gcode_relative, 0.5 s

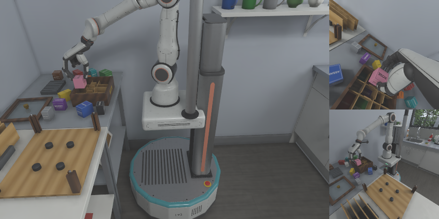R 537 -81 927, 0 0 -100, 100 -1 0, 47, tips 21 32 176, 34 100 178, 9 100 178, -14 60 80, -31 60 72. Base. Camera 106 1062 1441, -3 -83 -55, -100 5 -1

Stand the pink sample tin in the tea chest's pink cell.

G91 G1 X0.4 Y-1.0 Z-7.4 A-1.9 B0.3 C0.0 S32.9
